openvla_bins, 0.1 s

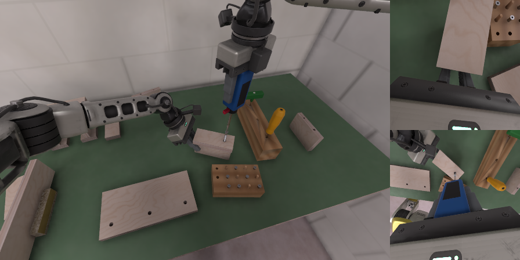R 97 -88 396, 0 64 77, 79 -47 39, 42. L 10 55 605, 55 65 53, -27 74 -62, 17. Base. Head 0 50. Camera 537, 0 -64 -77

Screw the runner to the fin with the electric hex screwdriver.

128 130 130 128 128 128 74 128 128 128 128 128 128 0 128 128 128 128 128
